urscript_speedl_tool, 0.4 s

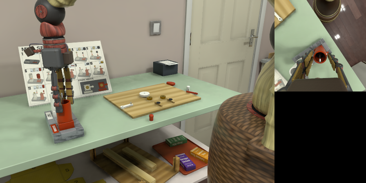R -245 277 694, 1 100 0, -5 0 -100, 58. Camera 1253, -1 33 94, 100 2 0

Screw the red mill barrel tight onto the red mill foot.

speedl(in_tool([0.000, -0.001, 0.000, 0.01, 0.01, -1.79]), a=5)
rq_move(144)
